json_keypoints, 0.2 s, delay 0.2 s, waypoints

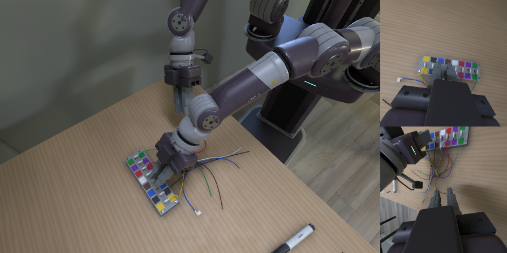R 540 -152 920, 39 38 -84, 6 -92 -39, 19. L 723 -78 868, 65 -15 -75, -22 -98 0, 15. Camera 811 126 1423, -40 -37 -84, -67 74 -1
{"right": {"points": [493.1, -197.0, 1020.4, 539.0, -133.8, 927.2, 541.3, -169.7, 912.2]}, "left": {"points": [645.7, -60.4, 957.7, 719.6, -95.0, 868.1, 727.3, -60.8, 868.1]}}

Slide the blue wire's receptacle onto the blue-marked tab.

{"right": {"points": [516.0, -191.6, 1026.8, 566.2, -104.1, 959.0, 574.2, -134.8, 936.4]}, "left": {"points": [649.7, 40.4, 960.2, 701.5, -2.9, 859.2, 713.2, 32.8, 856.9]}}
